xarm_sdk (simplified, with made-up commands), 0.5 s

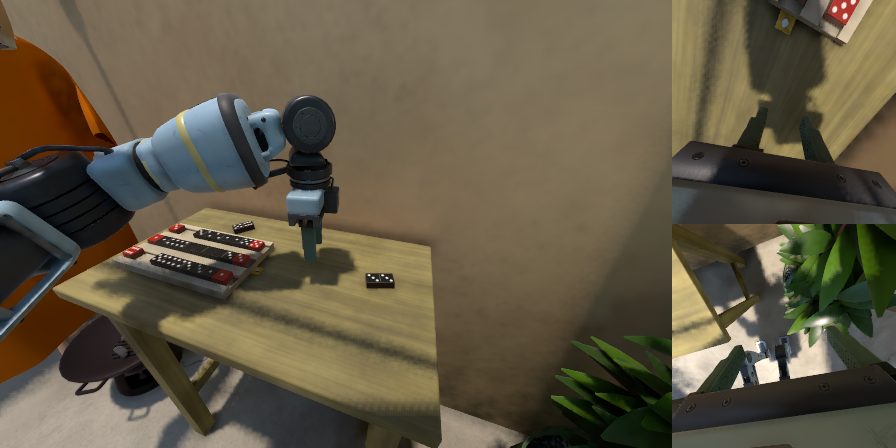R 484 -209 174, 0 0 -100, 0 -100 0, 110. L 612 202 54, 0 1 -100, 96 27 0, 44. Base. Camera 314 34 295, 80 33 -50, 38 -92 0
right.set_servo_cartesian([484.1, -209.1, 173.7, 180.0, 0.1, 0.0])
right.set_gripper_position(850)
left.set_servo_cartesian([611.7, 202.0, 53.6, 179.9, -0.5, 105.6])
left.set_gripper_position(342)
base.move(0.0, 0.0, 0.0)

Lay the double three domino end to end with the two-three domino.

right.set_servo_cartesian([483.8, -209.1, 174.3, 180.0, 0.0, 0.0])
left.set_servo_cartesian([617.4, 94.4, 51.2, 179.9, 0.0, 110.4])
